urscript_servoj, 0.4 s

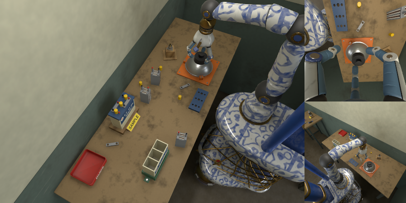R joints 0 -1 2 107 0 74 25, 409 9 201, 0 1 -100, 91 -41 0, 68, tips 0 -49 147, 33 19 147, -33 19 147. Torso joints 410. Base. Camera 121 774 1043, 32 -42 -85, -81 -59 -2
servoj([0.0075, -0.0245, 0.0297, 1.8762, 0.0064, 1.2884, 0.4381])
rq_move(133)
set_thumb([0.000, -0.049, 0.147])
set_index([0.033, 0.019, 0.147])
set_middle([-0.033, 0.019, 0.147])
set_torso([0.410])
set_base([0.000, 0.000, 0.0000])

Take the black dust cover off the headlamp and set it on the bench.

servoj([0.0751, 0.0317, -0.0351, 1.8754, 0.0047, 1.2288, 1.0543])
rq_move(173)
set_thumb([0.000, -0.030, 0.147])
set_index([0.026, 0.015, 0.147])
set_middle([-0.026, 0.015, 0.147])
